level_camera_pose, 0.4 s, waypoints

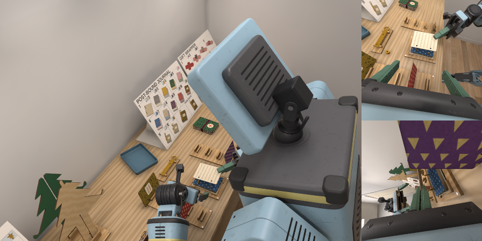R 98 984 840, -93 20 -29, 18 98 12, 1. L -26 926 703, 32 71 62, 89 -1 -46, 110. Base. Camera 1056, -5 64 77, 100 7 0
R524746460407520471518598512001 L493732426532571562589499454110 B500500500

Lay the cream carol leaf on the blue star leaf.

R524748459407520470518598512000 L494732426
